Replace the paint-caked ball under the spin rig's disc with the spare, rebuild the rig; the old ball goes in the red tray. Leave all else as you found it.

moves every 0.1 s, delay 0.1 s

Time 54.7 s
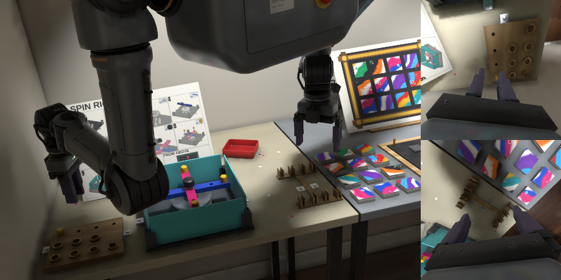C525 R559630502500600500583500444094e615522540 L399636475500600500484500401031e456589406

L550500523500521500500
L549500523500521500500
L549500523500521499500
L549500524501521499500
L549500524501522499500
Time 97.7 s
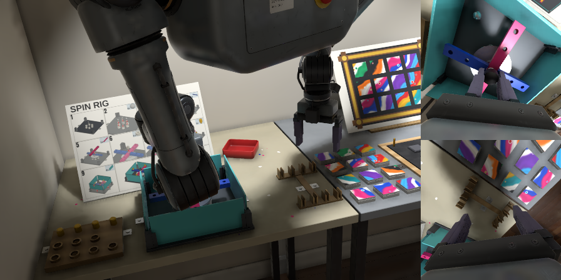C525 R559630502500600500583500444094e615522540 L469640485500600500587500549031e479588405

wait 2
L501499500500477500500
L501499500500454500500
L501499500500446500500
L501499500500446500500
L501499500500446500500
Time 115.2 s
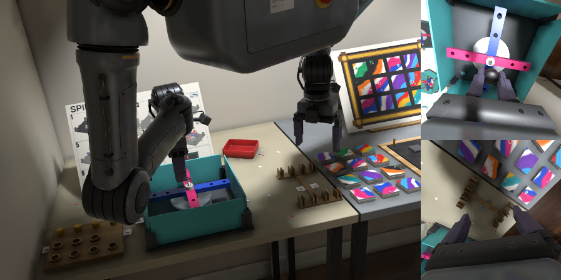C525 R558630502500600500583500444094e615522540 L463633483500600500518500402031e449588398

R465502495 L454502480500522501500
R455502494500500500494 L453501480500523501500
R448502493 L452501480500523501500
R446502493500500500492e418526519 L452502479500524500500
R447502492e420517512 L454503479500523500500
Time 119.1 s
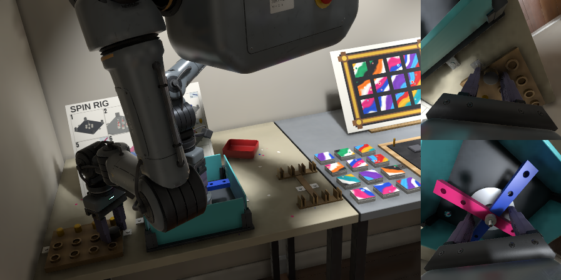C525 R469647485500600500583500444070e513544535 L420658461500600500445500417046e473588391

R500500500500500500490
R500500500500500500490
R500500500500500500490
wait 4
R500492500
R500483500e498489506
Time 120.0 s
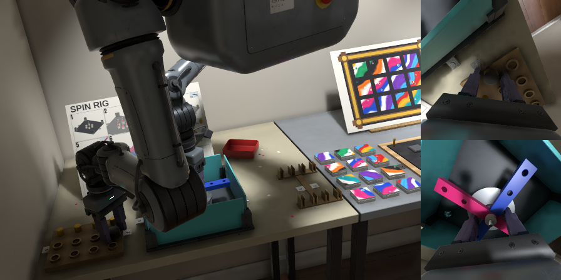C525 R469646485500600500583500444058e513544535 L420658461500600500445500417046e473588391

R500477500
R500476500
R503480501
R507485502
R517492502
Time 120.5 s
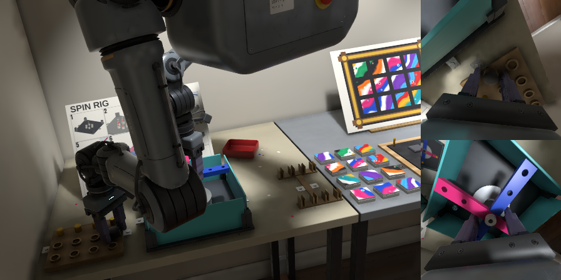C525 R470635486500600500583500444058e512538538 L420658461500600500445500417046e473588391

R526497503
R536499505
R542500507 L500498500
R545500507e532497517 L500489500
R546500506e534496517 L500478500
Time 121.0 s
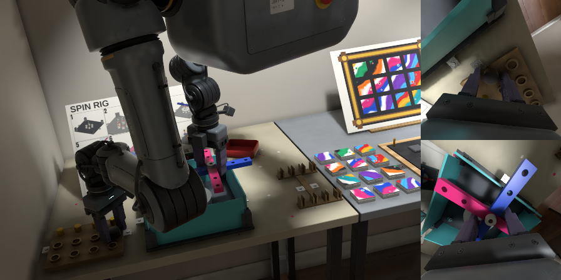C525 R488634489500600500583500444058e523538545 L420657461500600500445500417046e473588391

R545500506e536498514 L500467501
R546500507e539498513 L501460501
R546500507e542497512 L508461503
R546500507e544496510 L517467507500499500504
R547500507e548494508 L530479514
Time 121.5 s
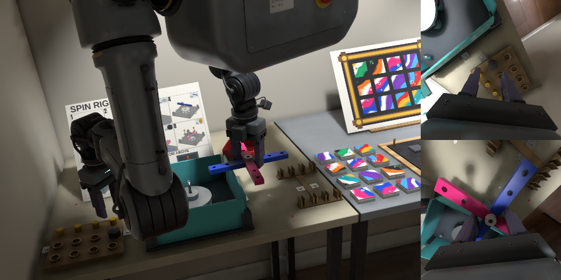C525 R513634494500600500583500444058e543536554 L422638462500600500445500416046e467587385

R546500507e554494505 L541490519500498500508
R546500507e567498498 L548497522500497499500
R547500506e576498489 L550500522500497499511
R547499506e582493481 L552500522
R545499507e580485474 L551500522500498500500
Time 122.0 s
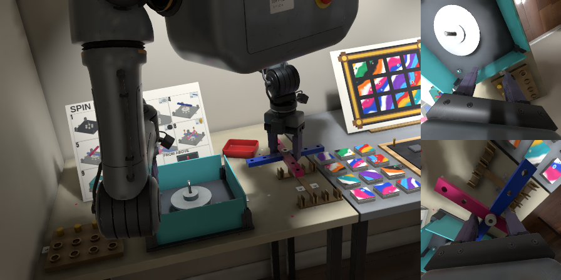C525 R539634498500600500583500444058e577534555 L446634474500600500449500414057e457588385

R541500507e567479473 L548500521500497499500
R535500506e555478473 L543500520500498499503
R526500504 L533500515
R517500502 L522500510501499500500
R508500501 L510500505
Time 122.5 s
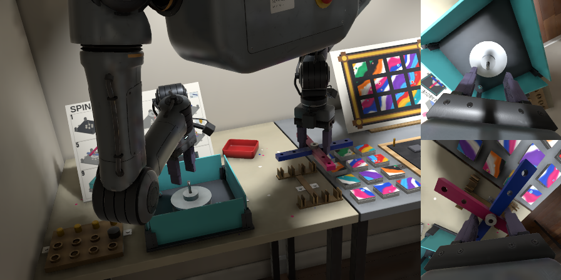C525 R558634502500600500583500444058e611525543 L468634485500600500451499413060e453589397

hold
hold
hold
L500508500
L500516500
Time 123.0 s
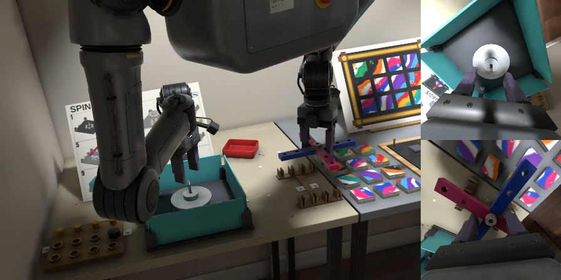C525 R559634502500600500583500444058e614523541 L469634486500600500452500412060e453589398

L501522499
L501524499
L500521500
L500517500
L500514500
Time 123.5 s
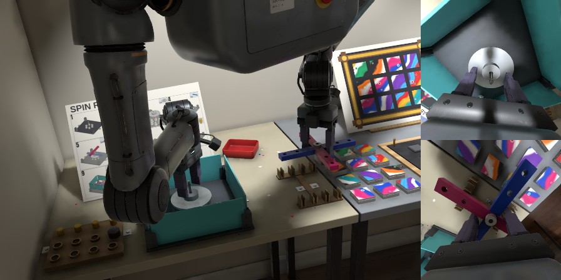C525 R559634502500600500583500444058e614523541 L469646485500600500452500412060e458589397

L500511500
L500506500
L499503500
hold
hold
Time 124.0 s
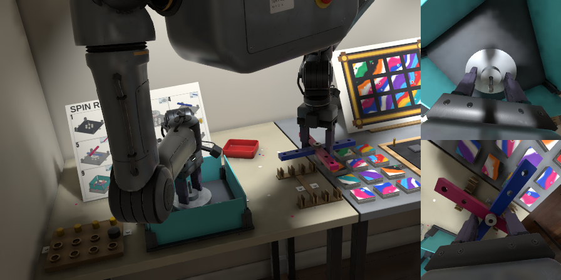C525 R559634502500600500583500444058e614523541 L469650485500600500452500412060e460589397

L501500500500500499460
L501500500500500499460
L500500500500500500460
hold
L500500500499500500460
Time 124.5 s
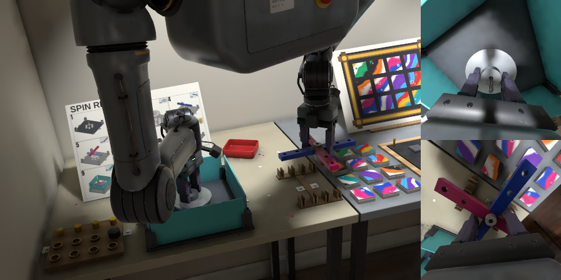C525 R559634502500600500583500444058e614523541 L469650485500600500452500412042e461589396

L501500500499500500490
L500500500500500500490
L500500500500500500490
hold
hold
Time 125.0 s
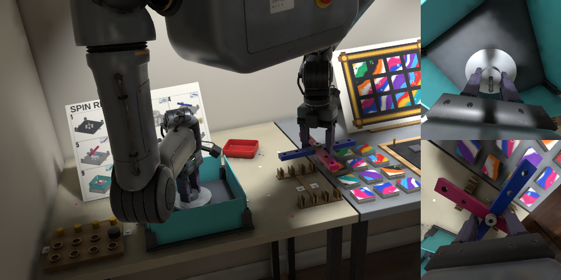C525 R559634502500600500583500444058e614523541 L469650485500600500452500412042e460589397

hold
hold
hold
L500489500
L500478500
L500471500500500500500
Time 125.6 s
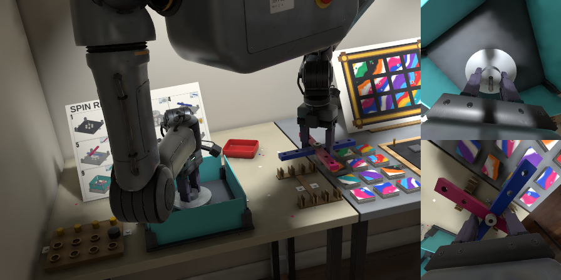C525 R559634502500600500583500444058e614523541 L469648485500600500452500412042e460589397

L500469500
L497471501
L492477502
L480487505
L467495508
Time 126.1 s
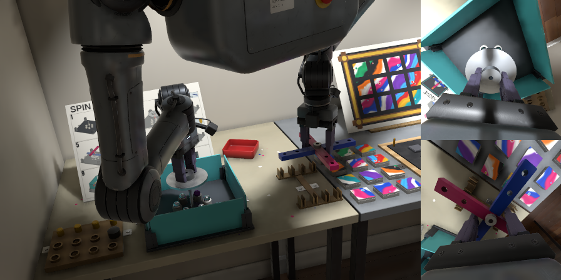C525 R559634502500600500583500444058e614523541 L468633486500600500452500412042e454589398

L457499510
L450500511
L446499512
L445499512
L445499513
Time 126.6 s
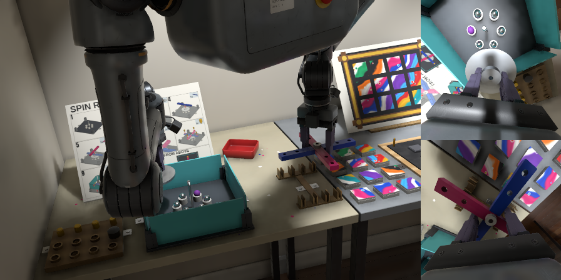C525 R559634502500600500583500444058e614523541 L443632490501600500452500412042e455589402

L447500512
L453502511
L461507509
L475518506
L488530503
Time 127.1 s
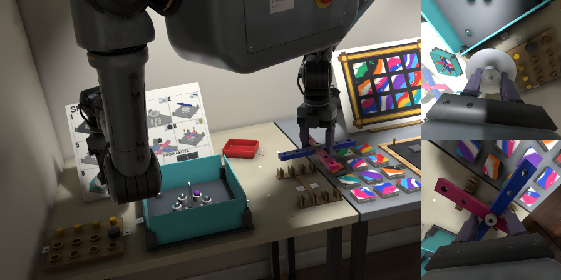C525 R559634502500600500583500444058e614523541 L416634495501600500452500412042e453588414

L496538501
L500541500
L501535500
L501527501
L500518501
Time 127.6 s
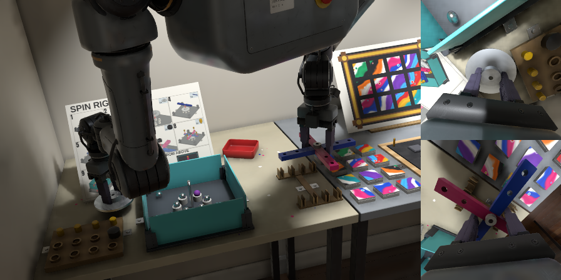C525 R559634502500600500583500444058e614523541 L413653495500600500452500412042e456588417

L500511500
L500506500
L500503500500500500519
hold
hold
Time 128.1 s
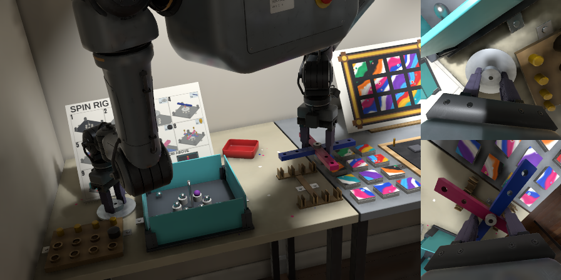C525 R559634502500600500583500444058e614523541 L413660495500600500452500412042e457588419

L500500500
hold
hold
hold
hold
L500490500
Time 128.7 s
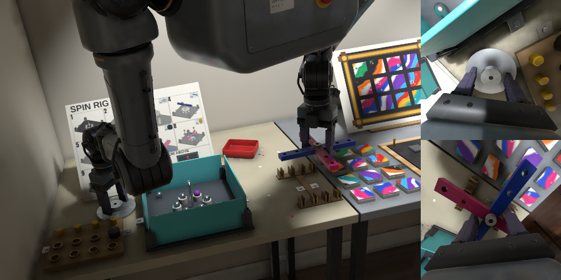C525 R559634502500600500583500444058e614523541 L413660495500600500452500412061e457588419

L500480500
L500470500
L501464500
R500499500 L503461499
L508464498500499500500
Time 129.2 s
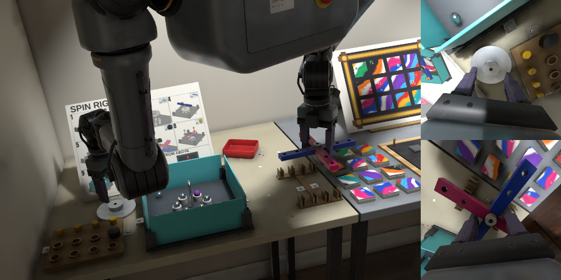C525 R559634502500600500583500444058e614523541 L413647495500600500452500412061e455588416

L520473496500498500500
L531483493500497500497
L542492490499496499500
L548498490499496499500
L550500490500496500500
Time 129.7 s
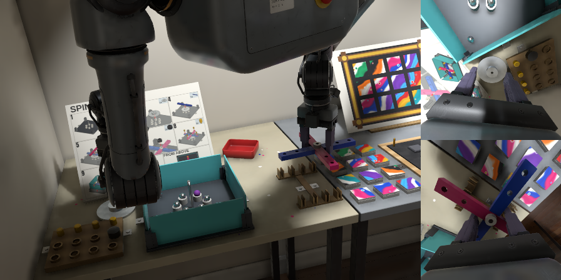C525 R559634502500600500583500444058e614523541 L427634493500600500456500410061e454589408

L550500489500495500500
L550500489500495499500
L549501489500496499500
L546501490500496500500
L540500491500496500500
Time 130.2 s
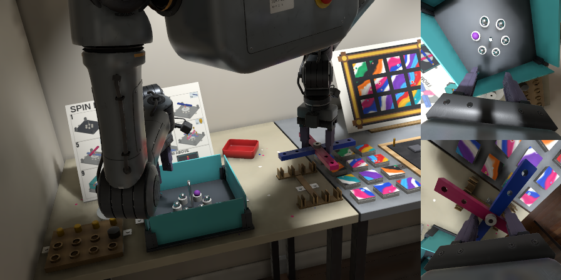C525 R559634502500600500583500444058e614523541 L455634488500600500464500407058e454589400

L529500494
L520500496500499499500
L510500498500499499500
hold
hold
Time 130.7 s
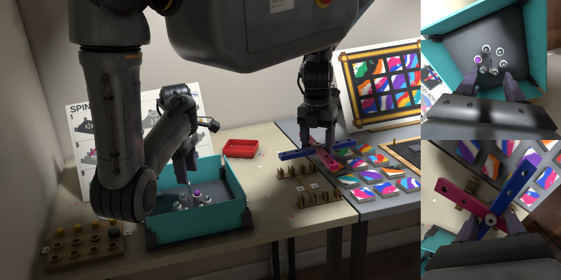C525 R559634502500600500583500444058e614523541 L469634485500600500468500405058e452589399

hold
L503501508500500500487
L507503517500500500473
L509505522
L508508521500500500471
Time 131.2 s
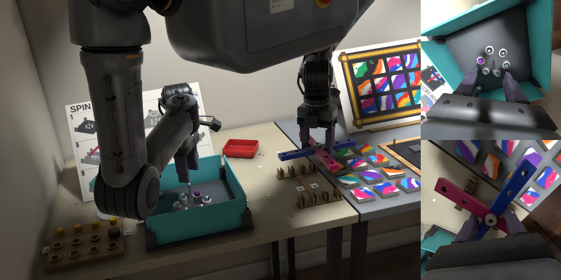C525 R559634502500600500583500444058e614523541 L470635489500600500468500405058e454589402

L505515514
L502523507
L501529501
L500530500
L500524500
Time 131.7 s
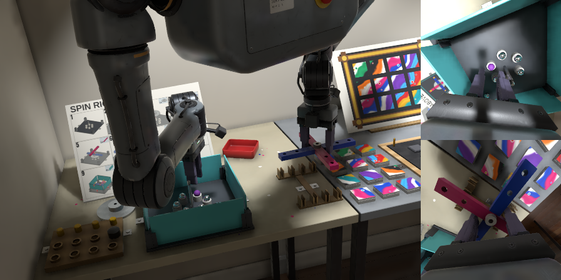C525 R559634502500600500583500444058e614523541 L472645495500600499468499405029e460589408

L500517500
L500511500
L500509500
L500506500
L500502500
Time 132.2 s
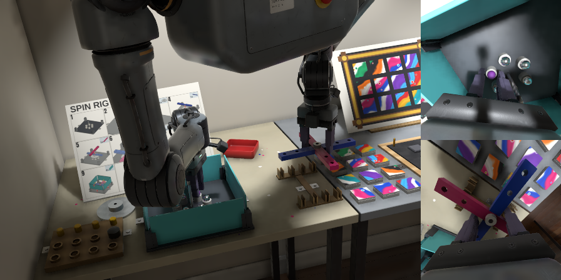C525 R559634502500600500583500444058e614523541 L473655496500600500468500405029e464589408

hold
L499500500500500500472
hold
hold
hold
hold
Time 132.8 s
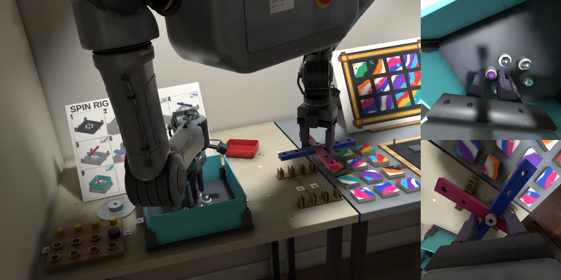C525 R559634502500600500583500444058e614523541 L472655495500600500468500405026e465589408

hold
L501499500
L501492500
L500483500
L499475500
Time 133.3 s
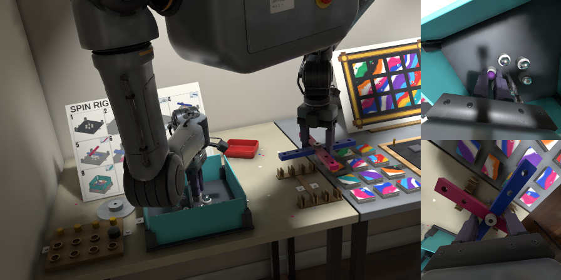C525 R559634502500600500583500444058e614523541 L473653495500600500468500405017e464589407

L500469500
L500467501
L500469501
L500476500
L500484499
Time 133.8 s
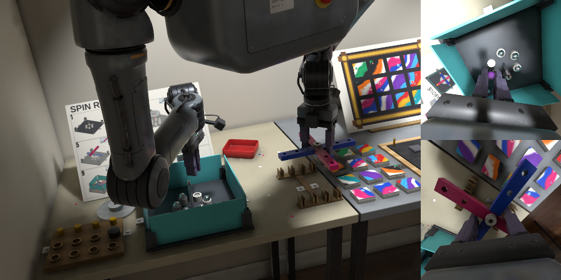C525 R559634502500600500583500444058e614523541 L472636496500600500468500405017e457589409

L500492500
hold
hold
hold
B500500499
R499500501 B500500497
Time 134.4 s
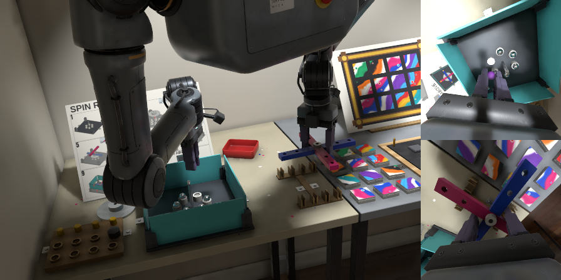C525 R559634502500600500583500444058e614523541 L472633495500600500468500405017e455589409

R497500502500499500500 B500500495
R496500503500498500500 B500500493
R495499503500498500500 B500500490
R494499504500498500500 B500500487
R493500505500497500500 B500500485
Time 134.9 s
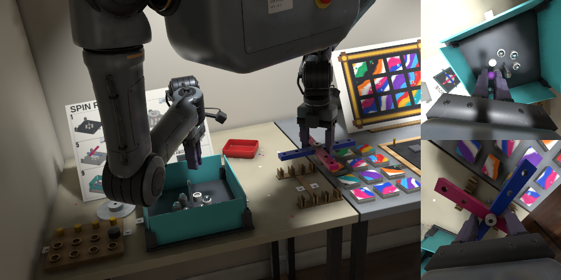C525 R559634502500600500583500444058e614524540 L474633497500600500466500406017e454589411

R492500505500496500500 B500500484
R491499505500496500500 B500500482
R491499506500496500500 B500500480
R490500506500496500500 B500500479
R489500507500496500500 B500500479
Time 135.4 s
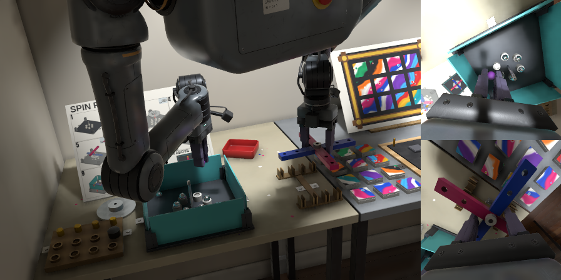C525 R559634502500600500583500444058e617525537 L479633500500600500459500409017e453589415

R489500507500496500500 B500500478
R489499507500496500500 B500500477
R489499507500495500500 B500500477
R489500507500495500500 B500500477
R489500506500496500500 B500500478
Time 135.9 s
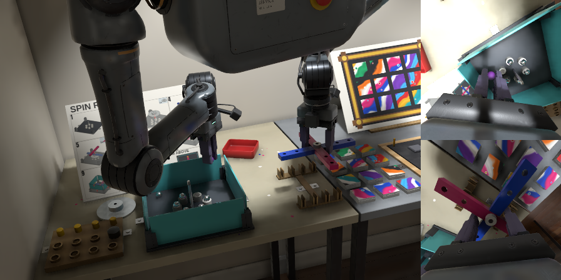C525 R559634502500600500583500444058e619528533 L485633503500600500451500413017e452589421

R490499506500496500500e488501510 B500500479
R491499506500496500500e489500509 B500500480
R491500506500496500500e490501508 B500500482
R492500505500497500500 B500500483
R493500504500497500500 B500500485
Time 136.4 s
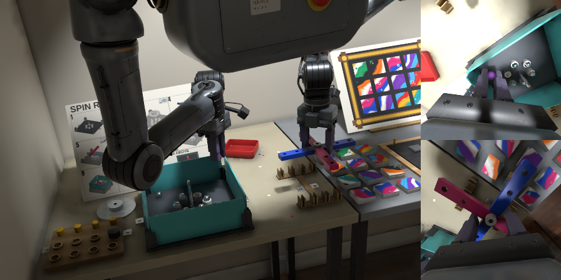C525 R559634502500600500583500444058e620529529 L490633505500600500445500417017e451589426

R494499504 B500500487
R495499504500498500500 B500500490
R497500503500498500500 B500500492
R498500501 B500500495
B500500497
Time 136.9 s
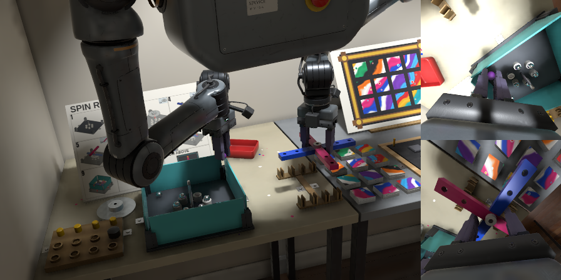C525 R559634502500600500583500444058e622529527 L493633506500600500441500419017e451589429

R499499500
hold
hold
R500500500
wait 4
Le506501493
Le510501488
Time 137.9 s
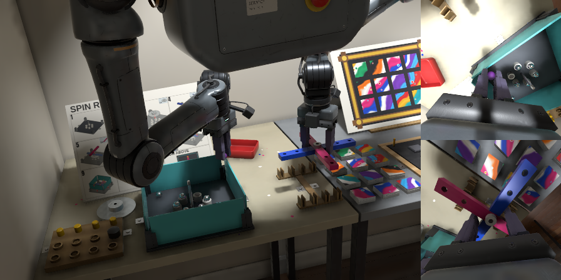C525 R559634502500600500583500444058e622530526 L494633506500600500441500419017e451589429

Le511501489
Le511501491
Le511501492
Le512500494
Le512500495
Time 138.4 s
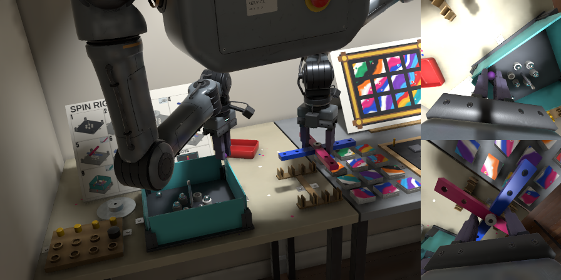C525 R559634502500600500583500444058e622530526 L494633506500600500441500419017e457589424

Le513499496
Le514499497
L503500508501501499500
L506500519503502499500
L509500533505504498500
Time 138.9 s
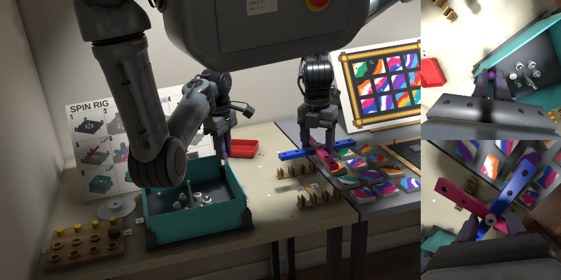C525 R559634502500600500583500444058e622530526 L495633509501600501440501420017e464589424

L512500544508506497500
L515499551509507497500
L516499554510508497500
L517499556511508497500
L516500556511508497500
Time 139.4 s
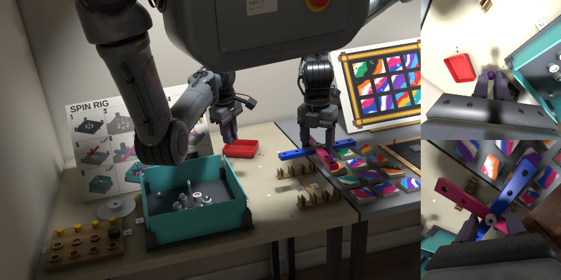C525 R559634502500600500583500444058e622530526 L501633535506599516431515429017e464587441

L515505553510506497500e495485542
L514512549509505498500
L512519542508503498500
L511525535507502497500
L507524526505501498500
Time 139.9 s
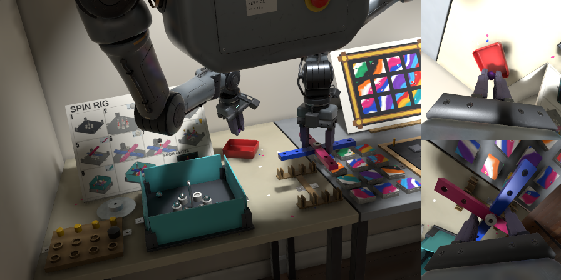C525 R559634502500600500583500444058e622530526 L508640562511595531426528439017e462578463

L504518518504500499500
L502511510
hold
hold
hold
hold
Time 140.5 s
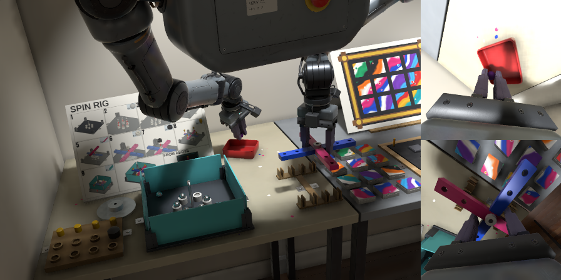C525 R559634502500600500583500444058e622530526 L509647568512593535426532441017e464573471

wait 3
L500508499
L501516497
L501518497
L500516499e501495506
L500514500e500494508
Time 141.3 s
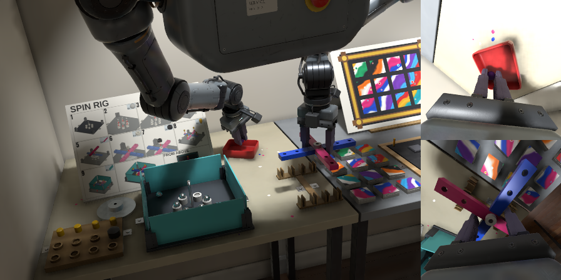C525 R559634502500600500583500444058e622530526 L509652567512593535426532441017e465573471

L500511501e502494506
L500507500e501497503
L500503500500501499510e500499501
L500500500500500500509e499499500
L500500500500500500500
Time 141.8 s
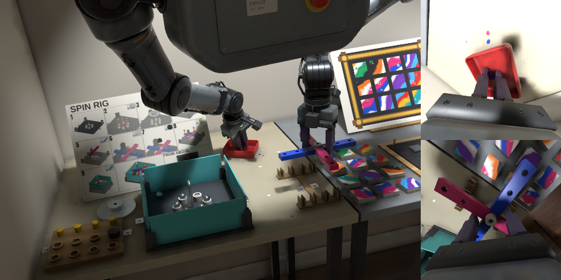C525 R559634502500600500583500444058e622530526 L509658567513593535426533441017e466570474

hold
L500500500
hold
hold
hold
L499491498
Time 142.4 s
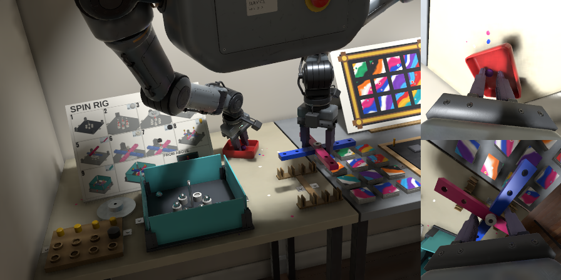C525 R559634502500600500583500444058e622530526 L509658567513593535426533441026e466570474

L498480495499500501500
L497470492498500501500
L497462490497500501500
L495461485496502502500
L493466479496506504500
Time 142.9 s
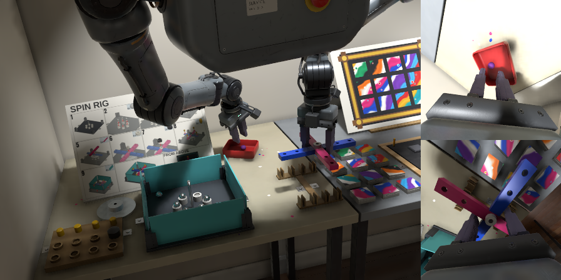C525 R559634502500600500583500444058e622530526 L508645564512594533425530441026e461575468

L489479468494511506500
L486490459493516508500
L482497454492520508500
L480500456492520508500
L487501473495513505500
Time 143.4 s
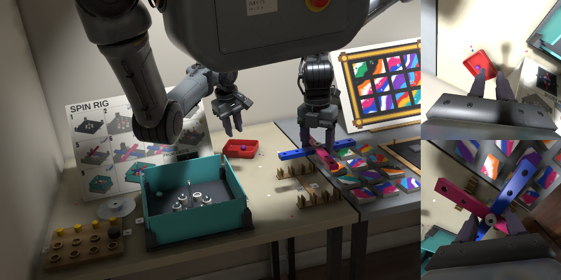C525 R559634502500600500583500444058e622530526 L502634545508598520411516458026e462582455

L496501491e504503489
Le503502492
hold
Le501502494
L494500495499503501500
